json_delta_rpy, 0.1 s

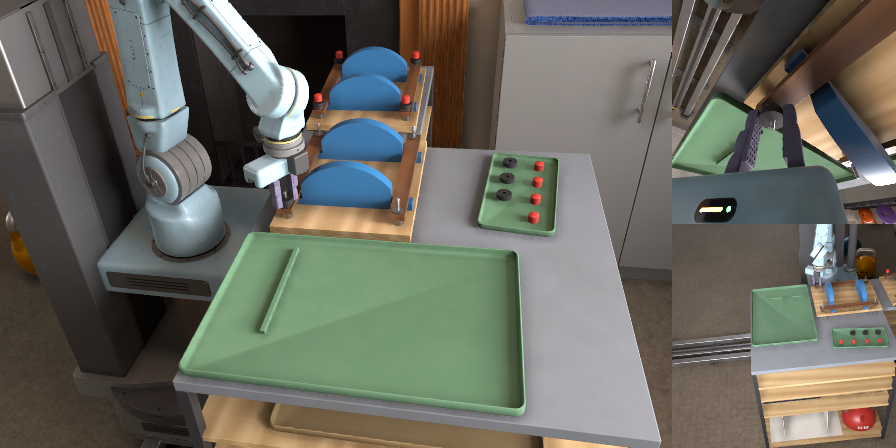R 322 -78 59, 0 0 -100, 54 84 0, 25. Base. Camera 638 -971 654, -21 79 -58, 98 21 -6

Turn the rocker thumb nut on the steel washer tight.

{"arm": {"position": {"x": 1.5, "y": -2.1, "z": 0.0}, "rotation": {"roll": 0.1, "pitch": 0.0, "yaw": -10.9}, "grip": 0.00}}
